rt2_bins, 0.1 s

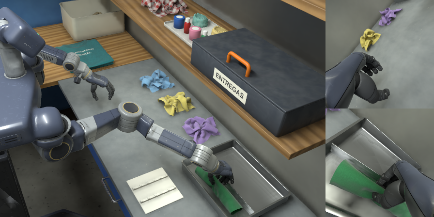R 662 -342 41, 0 0 -100, 100 4 0, 3, tips 15 28 124, 21 47 124, 4 47 125, -12 54 121, -28 90 109. L 402 298 103, 8 -3 -100, -93 35 -9, 48, tips 15 -15 124, 21 -78 125, 4 -79 125, -13 -79 121, -28 -80 109. Base. Camera 13 -1054 1126, 37 69 -62, 89 -45 4

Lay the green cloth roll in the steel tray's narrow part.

0 127 128 128 128 128 128 243 127 119 130 129 140 130 128 138 130 127 135 128 128 123 128 128 128 128 128 128 128 128 128 128 128 128 128 128 128 128 128 128 128 128 128 128 128 128 128 128
